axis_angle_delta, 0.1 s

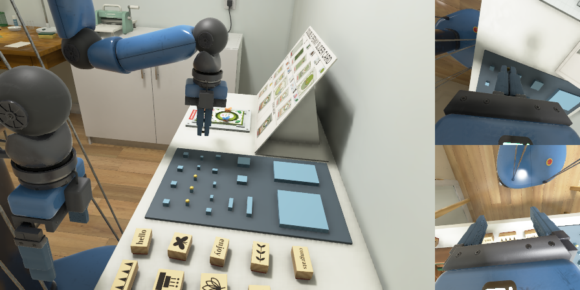R 230 -216 869, -8 0 -100, 0 100 0, 94. L 403 151 873, -5 1 -100, 99 10 -5, 6. Base. Camera 461 -508 1226, -3 86 -52, 100 6 4

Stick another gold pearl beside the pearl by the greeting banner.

right position: 0.0 0.0 0.0
left position: 0.2 5.0 0.4; rotation: 0.01 1.00 0.01 0.6; gripper: 0.0
base: 0.0 0.0 0.0
